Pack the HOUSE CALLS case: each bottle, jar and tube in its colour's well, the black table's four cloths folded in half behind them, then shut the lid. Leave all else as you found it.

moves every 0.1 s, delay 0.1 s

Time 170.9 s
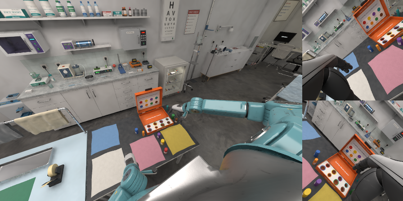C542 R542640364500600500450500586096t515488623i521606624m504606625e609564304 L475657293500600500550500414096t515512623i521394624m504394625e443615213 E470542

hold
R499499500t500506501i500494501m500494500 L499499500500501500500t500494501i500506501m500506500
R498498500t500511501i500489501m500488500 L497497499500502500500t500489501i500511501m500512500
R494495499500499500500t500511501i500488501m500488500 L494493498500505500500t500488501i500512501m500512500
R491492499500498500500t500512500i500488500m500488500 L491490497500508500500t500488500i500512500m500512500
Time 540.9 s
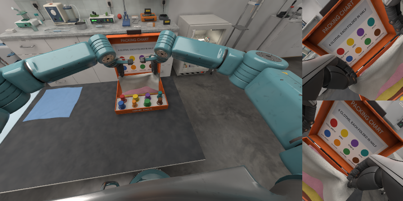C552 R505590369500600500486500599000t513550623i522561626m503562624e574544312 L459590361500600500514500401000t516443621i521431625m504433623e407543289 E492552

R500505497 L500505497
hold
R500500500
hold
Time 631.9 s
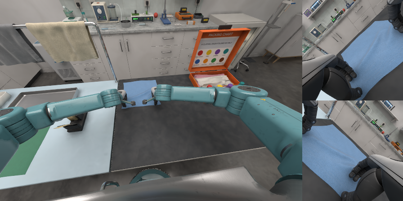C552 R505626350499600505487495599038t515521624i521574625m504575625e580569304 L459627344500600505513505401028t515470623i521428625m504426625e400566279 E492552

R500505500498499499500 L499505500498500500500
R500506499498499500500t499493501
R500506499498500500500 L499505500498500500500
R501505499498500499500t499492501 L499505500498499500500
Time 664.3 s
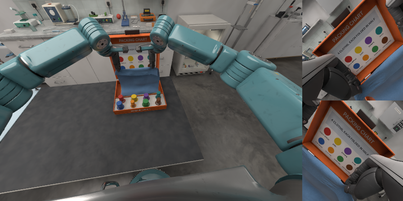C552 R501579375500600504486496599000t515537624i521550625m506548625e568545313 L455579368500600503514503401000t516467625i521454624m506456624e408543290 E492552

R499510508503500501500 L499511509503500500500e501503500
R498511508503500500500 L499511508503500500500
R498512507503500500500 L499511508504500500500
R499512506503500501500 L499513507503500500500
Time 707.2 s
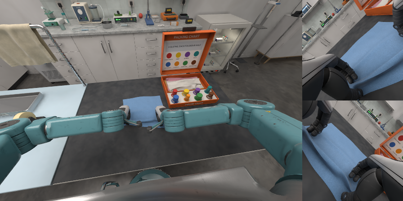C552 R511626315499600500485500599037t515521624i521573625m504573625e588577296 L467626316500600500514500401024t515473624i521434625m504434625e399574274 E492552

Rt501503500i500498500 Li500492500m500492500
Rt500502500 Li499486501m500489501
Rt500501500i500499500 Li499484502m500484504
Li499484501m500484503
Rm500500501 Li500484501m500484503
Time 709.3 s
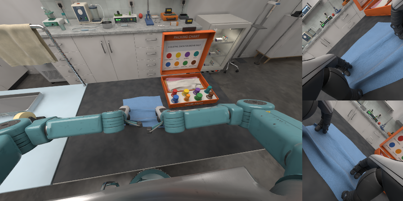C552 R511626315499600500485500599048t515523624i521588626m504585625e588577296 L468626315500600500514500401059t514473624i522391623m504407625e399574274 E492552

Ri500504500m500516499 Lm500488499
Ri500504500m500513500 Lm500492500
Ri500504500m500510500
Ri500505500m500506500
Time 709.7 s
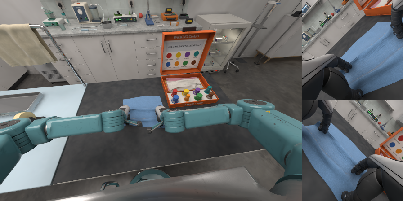C552 R511626315499600500485500599060t515522624i521593626m504601625e588577296 L468626315500600499514499401067t514474624i521391623m504393625e399574274 E492552

Ri500505499
Ri500507498
Ri500508498
Ri500504499
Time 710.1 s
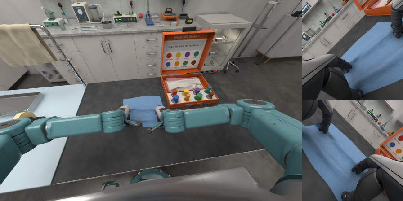C552 R511626315499600500485500599064t514523624i521599626m504603625e588577296 L468626315500600499514499401067t514474624i521391623m504393625e399574274 E492552

R500504501i500502500 L498504501
R500502501i500501500 L498502501
R500498501500501499500 L498498501
R500491501 L498491501
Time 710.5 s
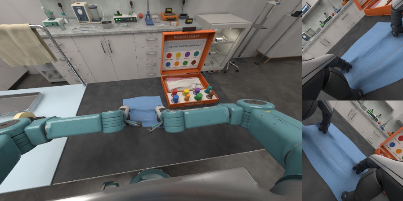C552 R511626315500600500485500599067t515522624i521605625m504604625e588577296 L467626315500600499514499401066t515473624i521391623m505392625e399574274 E492552

R500486501 L499485502
R500484504 L498483504
R500486508 L498485505
R500492506 L498491504
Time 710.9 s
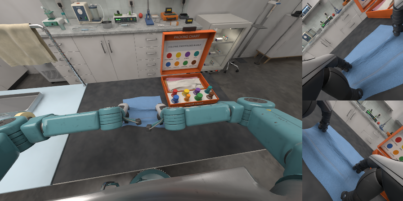C552 R511621315500600500486500599069t515522624i521605624m504606625e588575297 L467621316500600499514499401067t515472624i521391623m504390625e398572274 E492552

hold
hold
R500499501t500495500i500497501m500498500 L500499501t500510500i500505502m500505500
R500498503i500491501m500492500 L499498503i500510502m500511500
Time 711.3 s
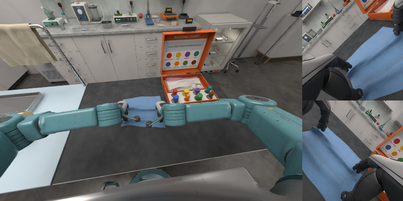C552 R511619317500600500486500599069t516522624i521605624m504606625e588574298 L466618317500600499514499401067t515473624i521391623m504390625e398570275 E492552

R500496507i500487501m500488500 L499496505i500514502m500515500
R499495510i500488500m500488500 L498495508i500511501m500513501
R499494513i500490500m500488500 L497494512i500512500m500513500
R499495516i500489500m500488500 L497493514i500511500m500512500
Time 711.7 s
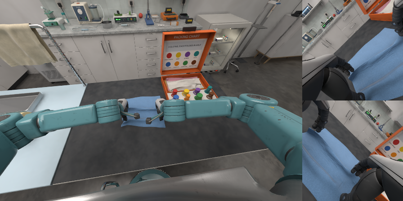C552 R511617320500600500486500599060t515517624i521590626m504593625e588573298 L466617320500600499514499401061t515482624i521407626m505407626e398569275 E492552

R499496518i500489500m500488500 L497495515i500510500m500512500
R498497518t500497500i500495500 L497497515i500511500m500511500
R498499518t500507499i500498500m500499500 L497499515t500494499i500503500m500501500
R498501517t499500500i500498500m500498500 L497501515t500501500i500501500m500501500
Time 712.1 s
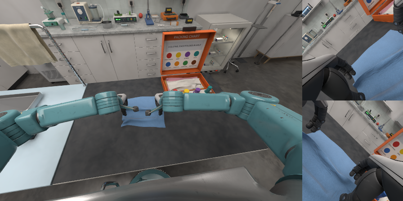C552 R510615327500600500486500599049t516516625i521580626m504580625e587571300 L464615326500600499514499401046t515482624i521421626m505421625e398568277 E492552

R498502515t500502500i500496500 L497503513i500501500m500501500
R499503512t501510498i500489498m500493499 L498503510t501493499i500509499m500506499
R500503508t500499500i500498500m500497500 L499502507t500501500i500502500m500502500
R500502505m500498500 L499501504i500501500m499501500
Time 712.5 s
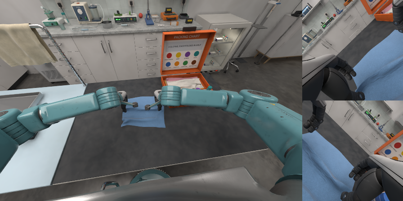C552 R510616333500600500486500599036t516524624i521572625m504577625e586571301 L463616331500600499514499401039t516478624i521425625m505423625e399567277 E492552

Li500498500
hold
R500500500
Rt500499500
L500501500
R500501500 L500502501
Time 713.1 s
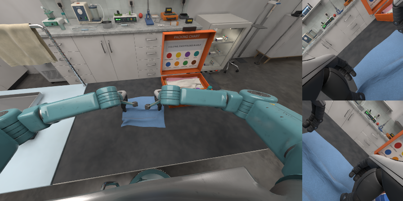C552 R509617334500600500486500599043t515518624i521576626m504576625e586571301 L463616331500600499514499401044t515482624i521424625m504423625e399567277 E492552

R500502501 L500503501501500500500
R500504501e501498501 L501504502
R500505501501499501500 L500506502502500500500
R500507502502499501500 L500509502502500500500e501502499
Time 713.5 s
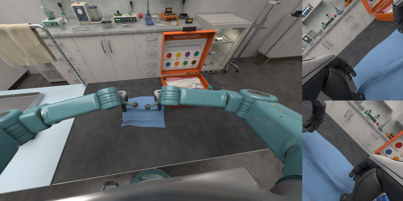C552 R509618335500600500486500599044t515517624i521576626m504576625e586570301 L463617332500600500514500401044t515482624i521424625m504423625e399568277 E492552

R500510501502500501500 L500512501503500500500e501503499
R500511501 L501512501
R500512500 L500513500
R499511500 L500511500
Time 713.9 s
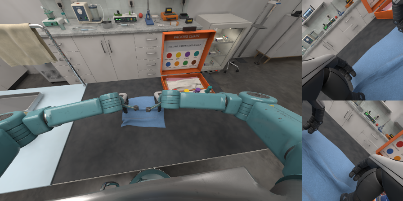C552 R509622335499600502485498599044t515517624i521576626m504576625e587572300 L463622333500600503514503401044t515482624i521424625m504423625e399569276 E492552

R500509500 L500508500
R500506500 L500505500
L500504500
hold
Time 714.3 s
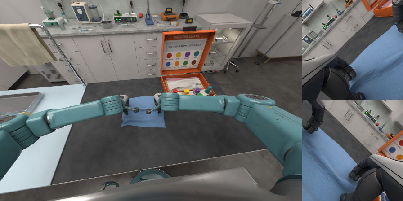C552 R509625335499600502485498599044t515517624i521576626m504576625e586574299 L463625333500600503514503401044t515482624i521424625m504423625e400571276 E492552

R500501500
hold
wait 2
R500501500 L500501500
R500502500 L500502500
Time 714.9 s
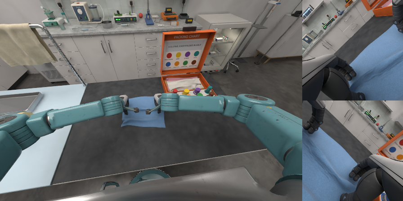C552 R509625335499600502485498599044t515517624i521576626m504576625e586574299 L463625333500600503514503401044t515482624i521424625m504423625e400571276 E492552

R500503500 L500503500
L500503500
R500502500 L500504500
hold
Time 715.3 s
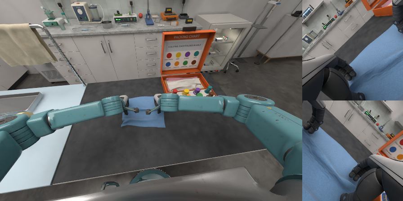C552 R509626335499600502485498599043t515518624i521576626m504576625e586574299 L463626333500600503514503401044t515483624i521424625m504423625e400572276 E492552

hold
Li500507501m500509501
Li501507501m500508502
Li501507501m500508502
Li500507501m500508501
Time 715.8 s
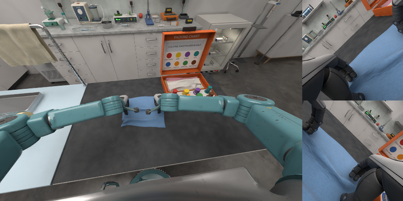C552 R509626335499600502485498599043t515518624i521576626m504576625e586574299 L463626333500600503514503401039t514483624i522429626m504428627e400572276 E492552

Li500507500m500509500
Rt501499500 Li500507500m500510499
Li499509499m500511498
Rt501499501 Li499509498m501512497
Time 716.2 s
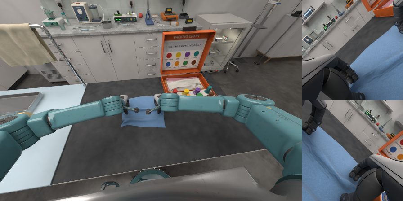C552 R509626335499600502485498599044t515517624i521576626m504576625e586574299 L463625334500600505514505401033t515483624i522437627m503432628e400572276 E492552

Li499507499m501512497
hold
Li500501500
hold
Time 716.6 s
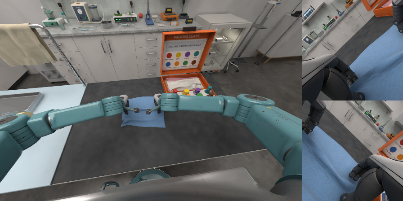C552 R509626335499600502485498599044t515517625i521576626m504576625e586574299 L463626333500600504514504401022t515481624i521445626m504443626e400572276 E492552

Ri500493500m500492500
Ri501492501m500492502
Ri501491500m500492501
Ri500490500m500490500
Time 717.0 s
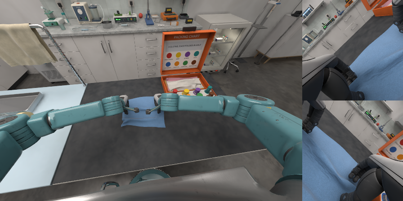C552 R509626335499600502485498599038t515517625i521571626m504571626e586574299 L463626333500600504514503401019t515480624i521446625m504445625e400572276 E492552

Ri500492499m500492499
hold
hold
hold
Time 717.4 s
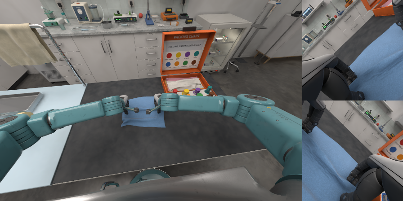C552 R509626335499600502485498599028t515517625i521561625m504561626e586574299 L463626333500600503514503401019t515480624i521446625m504445625e400572276 E492552

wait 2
Rt500508500i500495500m500494500 Lt500493501i500505500m500505500
R500503499 L500503497
Rt500509500i500495500m500494500 L500504496t500492500i500506499m500505500
Rt501505499i500494500m500494500 L500504497t500490500i500505499m500505500
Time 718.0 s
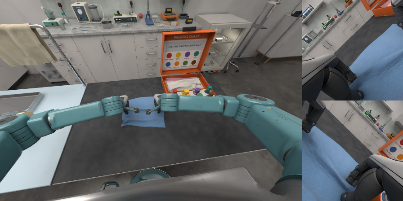C552 R509626335499600502485498599021t514520625i522556626m504556626e586574299 L463626333500600503514503401011t515476625i521450626m504449626e400572276 E492552

R501503501i500494500m500494500 L500504497t501491500
Ri499494499m500494499 L499504497t501491500
Rt501507499m500498499 L499504497t501490497i500502499m500503498
R500502501t502518497i499492497m500496498 L499503497t502479493i498511495m501507496
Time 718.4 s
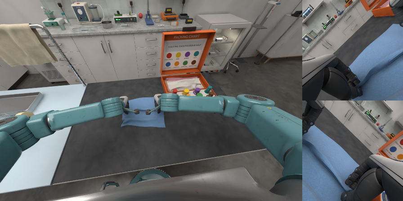C552 R509626335499600502485498599014t515521625i521550625m504549626e586574299 L464626331500600503514503401002t515470625i521453625m504453626e400572275 E492552

Rt503530492i499487494m501494496 L500503497t504469487i497518491m501510494
R500502501t504536487i498482490m501490494 L500503497t504468486i498520489m501510494
Ri497484492 L500503496
R501502499i495485492m500492496 L500503495
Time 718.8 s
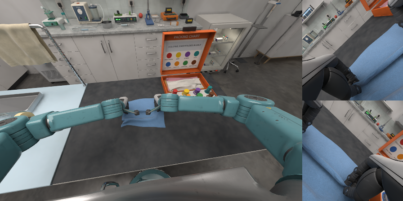C552 R509626335499600502485498599000t516532623i522545624m505546623e586574298 L464626330500600504514504401000t515465624i521453624m504455624e400572275 E492552

Rt503528489i497482491m500492497 L500503496
R501503499t503529488i497481490m500491497 L500503497
Rt503530488 L500504497
Rt503531488 Li497521489
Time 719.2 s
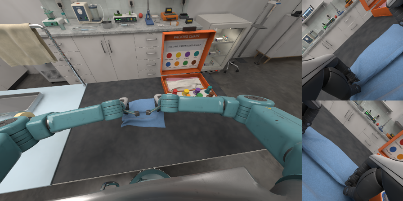C552 R509626335499600503485497599000t515531624i521545624m505544624e586574298 L464626329500600504514504401000t515464624i521453625m504455624e399573274 E492552

Rt503532487
L499504499
hold
hold
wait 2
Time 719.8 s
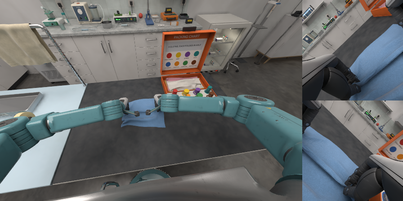C552 R509626335499600502485497599000t515532624i521545624m503544624e586574298 L464626329500600504514504401000t514464623i521453625m504455624e399573275 E492552

hold
hold
hold
hold
hold
hold
R501503500 Lt505471487
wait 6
R501501500 L498503499
R501499500500500499500 L498501499
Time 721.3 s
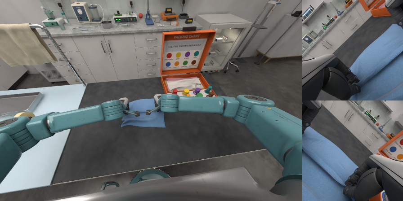C552 R509626335499600502485498599000t515532624i521546624m503544624e586574298 L464626329500600504514504401000t514463623i521453625m503454624e399573275 E492552

R501496500 L498497499498499501500
R500491499500500499500 L499493499
R500486500 L499488500498500500500
R500483501499500499500 L500484500
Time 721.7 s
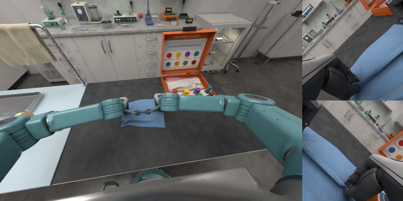C552 R509623334500600502485498599000t515532624i521546624m503544624e586574299 L464624328499600502515502401000t514463623i521453625m503454625e400572275 E492552

R500482501 L499483500499500500500
R500482501 L500484499
R500482501499500500500 L500484500499500500500
R500481502 L500484500
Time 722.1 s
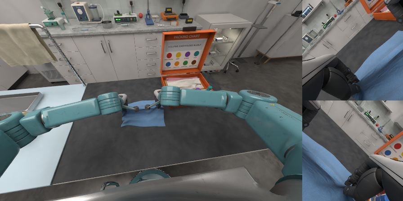C552 R509616335501600501485499599000t515532624i521546624m503544624e586571300 L464617328500600500515501401000t514463623i521453625m503454625e399570276 E492552

R500482502e499489506 L499484500
R500482502e499488506 L499484500e499489504
R500482502 L500483500
R500482501 L500483500499500500500
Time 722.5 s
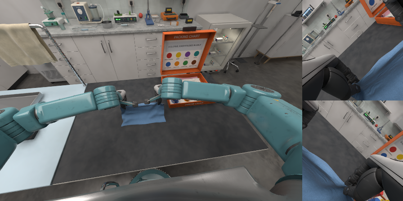C552 R509608335500600501485499599000t515532624i521546624m503544624e586567303 L464610328500600500515500401000t514463623i521453625m503454625e399566278 E492552

R500482500 L500482501
R499482501 L500482501
R500482502 L500483501
R500482502 L500483501
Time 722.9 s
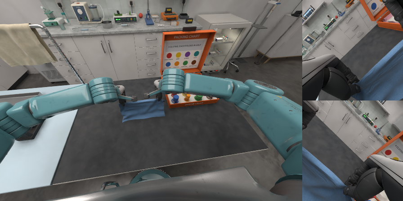C552 R509600336500600501485499599000t515532624i521546624m503544624e585563304 L464603328500600499515499401000t514463623i521453625m503454625e398563279 E492552

R499483503 L500483502
R499484505 L499483504
R499484507 L499484507
R499484508 L499485509
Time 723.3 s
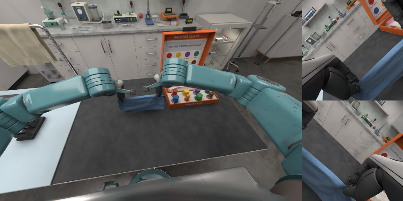C552 R509593337500600501486499599000t515532624i521546624m503544624e584560306 L464596330500600499515499401000t514463623i521453625m503454625e399559281 E492552

R499487508 L499487509
R499489507 L498490507
R499493505 L499493505
R499496503 L499496504
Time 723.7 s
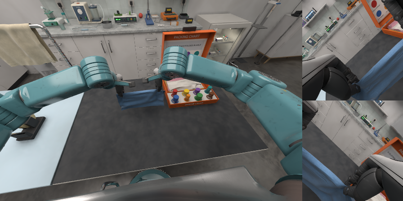C552 R508588340501600500485500599000t515532624i521546624m503544624e583557307 L463591333500600499515499401000t514463623i521453625m503454625e400557282 E492552

R500498502 L500498502
hold
hold
hold
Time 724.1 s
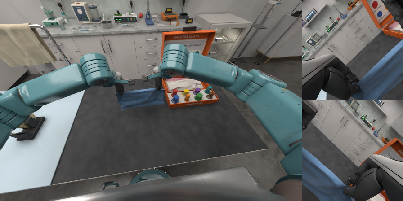C552 R508587341501600500485500599000t515532624i521546624m503544624e582557308 L463590334500600499515499401000t514463623i521453625m503454625e400556283 E492552

hold
hold
hold
hold
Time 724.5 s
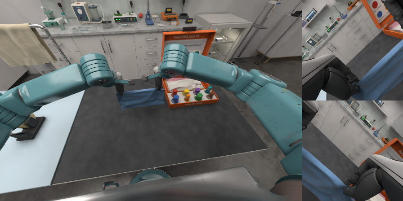C552 R508587341500600501485500599000t515532624i521546624m503544624e583557308 L463590334500600499515499401000t514463623i521453625m503454625e400556283 E492552

hold
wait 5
R500500501 L499499501
R500499503 L499498503
R499496507 L499497506
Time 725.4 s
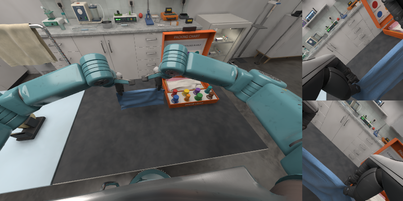C552 R508587341501600501486500599000t515532624i521546624m503544624e583557308 L463590334500600499515499401000t514463623i521453625m503454625e400556283 E492552

R498495510 L499495509e500494502
R498494513499500500500 L498494513e501492503
R498493516 L497493516501500500500
R498493518e496491503 L497493518
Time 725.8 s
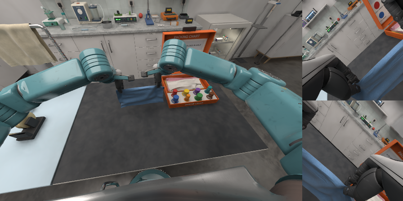C552 R507585345500600500485500599000t515532624i521546624m503544624e581555308 L463588337500600499515499401000t514463623i521453625m503454625e400554284 E492552

R498493518 L497493518
R498494518 L498494518
R497496518 L497496518
R497496519 L497496519
